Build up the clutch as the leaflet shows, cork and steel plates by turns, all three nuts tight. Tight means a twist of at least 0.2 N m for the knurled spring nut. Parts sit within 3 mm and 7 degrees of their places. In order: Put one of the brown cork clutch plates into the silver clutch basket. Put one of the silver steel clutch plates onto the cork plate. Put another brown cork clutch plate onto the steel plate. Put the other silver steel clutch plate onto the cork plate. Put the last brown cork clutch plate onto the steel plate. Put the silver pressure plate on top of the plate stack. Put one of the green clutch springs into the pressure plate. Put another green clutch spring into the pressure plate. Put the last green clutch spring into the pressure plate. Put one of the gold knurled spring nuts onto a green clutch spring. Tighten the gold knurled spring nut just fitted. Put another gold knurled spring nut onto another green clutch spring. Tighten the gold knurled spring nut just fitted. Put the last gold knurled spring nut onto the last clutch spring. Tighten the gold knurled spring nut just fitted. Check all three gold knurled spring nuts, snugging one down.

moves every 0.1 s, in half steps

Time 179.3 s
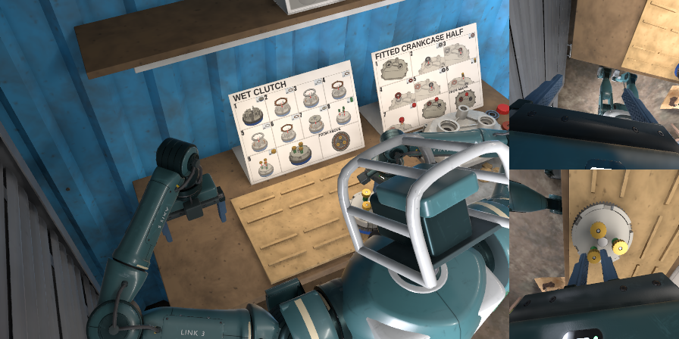C547 R576759459500600500436500577023e651705453 L459702397500600502592499540110e434682334

R500500500500568500500
R500500500500568500500
R500500500500564500500
R500500500500542500500e500494500
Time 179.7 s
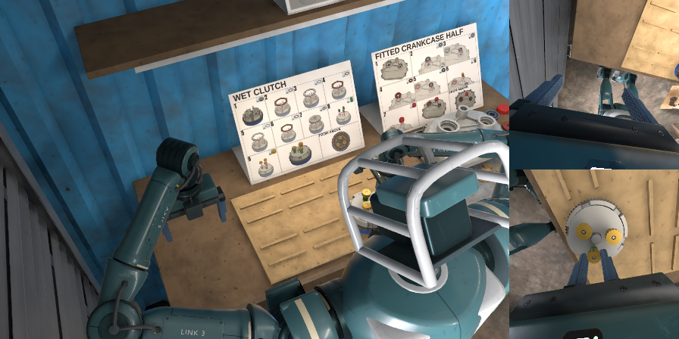C547 R576759459500600500476500597024e651705453 L459702397500600502592499540110e434682334

hold
hold
hold
R500500500500500500514
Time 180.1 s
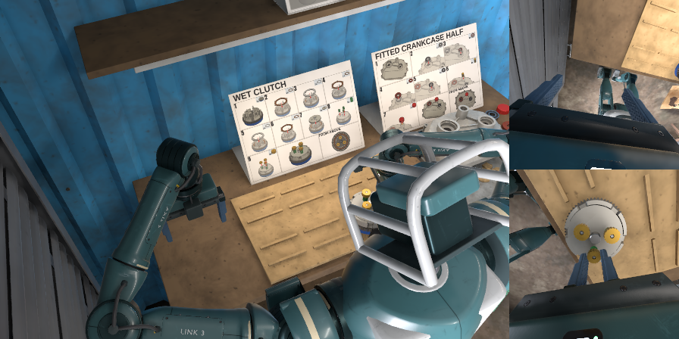C547 R576759459500600500479500598024e651705453 L459702397500600502592499540110e434681334

R500500500500500500509
hold
hold
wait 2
R500484500500498500500
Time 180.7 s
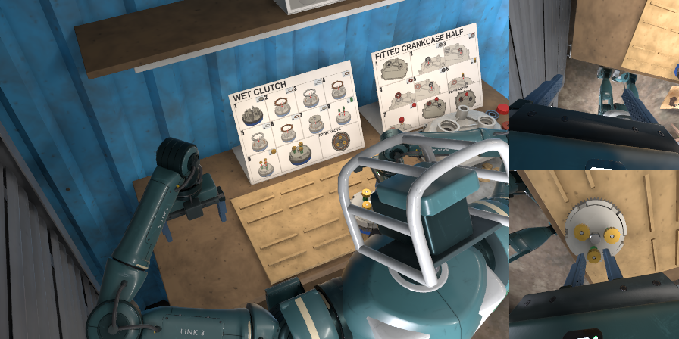C547 R576759459500600500479500598033e651705453 L459702397500600502592499540110e434681334

R499472498500492500500
R495476496500472500500
R489488496500450500500
R480494493500430500500
